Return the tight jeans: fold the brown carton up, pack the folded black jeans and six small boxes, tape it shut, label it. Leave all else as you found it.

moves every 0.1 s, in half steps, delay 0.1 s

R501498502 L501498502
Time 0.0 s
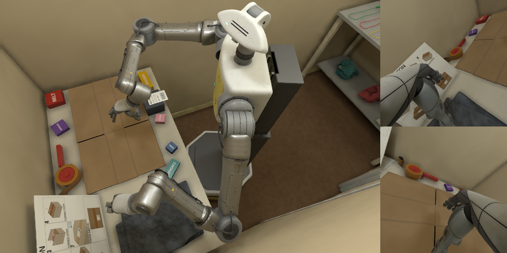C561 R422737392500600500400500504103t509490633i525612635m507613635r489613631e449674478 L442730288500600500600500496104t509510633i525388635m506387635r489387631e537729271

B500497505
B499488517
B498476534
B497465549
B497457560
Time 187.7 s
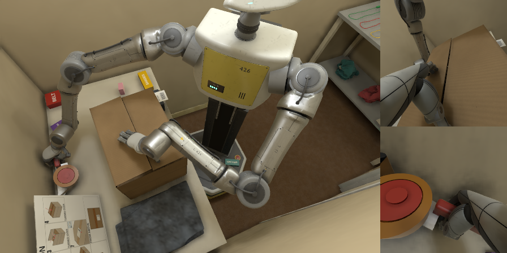C561 R335776349502600501408502462000t519548626i524556622m505536580r489534571e395657402 L453714342499600500584501445104t506539614i524358612m507358612r489357608e553681294

Rt505522486i498487450m500504495r500506488
Rt505522487i498487451
Ri500501480m500505496r500506489
Rt503513493i500501480m500505496
Rt503513492i500502479r499506489
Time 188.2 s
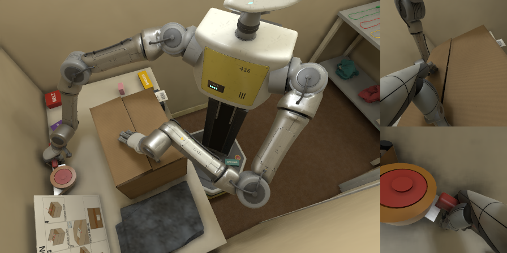C561 R335776349501600502408502460000t522562617i522544585m506540570r490539566e395658402 L453714342499600500584501445104t506539615i524357612m506357612r489357608e553681294

R501482504t502509493i500503482m500506497
R500464510i500505483m500507497
R500448513t501505496m499508497e490458519
R501444514t501504497i501506486
R504438517i501506485m499508496 Lm500501502
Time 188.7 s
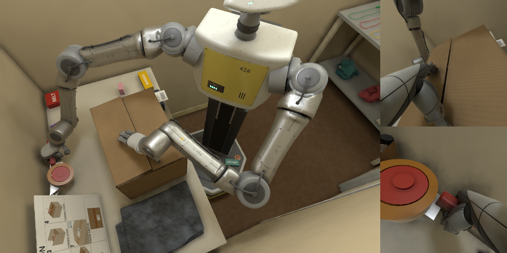C561 R335769351500600502409501460000t523565615i522543576m506540570r490539566e394652405 L453714342499600500584501445104t506539614i524357612m507357612r489357608e553681294

R504428520m500509496
R505414525r499506488
R506404529
R506394529i500505486e500426554 Lm500501501
R507394531m499509497e505432560
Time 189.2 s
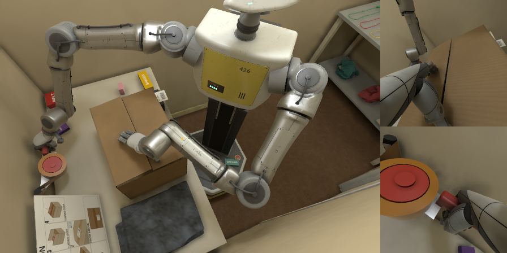C561 R336749357500600501408501461000t523565615i522544575m507541570r490539566e392634414 L453714342499600501584501445104t506539615i524357612m507357613r489357608e553681294

R507394531i500505485r498506489e510436564
R508396529
R509418524m499510497 Lm500501500
R507458512
Ri500505484 Lt500498501
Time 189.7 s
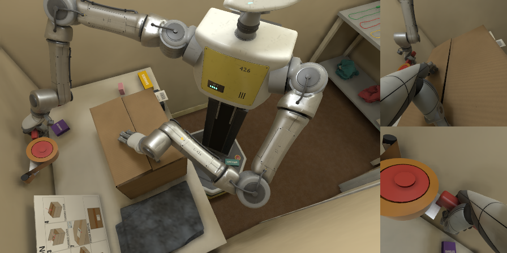C561 R337725363501600501407501462000t523564615i522543575m506541570r490539566e395617431 L453714342499600500584501445104t506539615i524357612m506357612r489357608e553681294

Lm501501501
hold
R503470507495500504500m499510498 Li500501500
R504428520492498509500i499505484
R504400530489496514500i499505483
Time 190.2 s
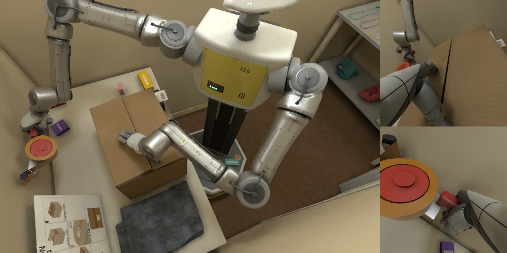C561 R337722364499600501408499462000t523564615i522543574m506541570r490539566e395616433 L452714342499600501584501445104t506539614i525357611m507357612r489357608e553681294

R505392532490496516500
R504394530490496516500m499510498
R503394529489496514500i500505483
R503394529489496514500
R502396532490498516500
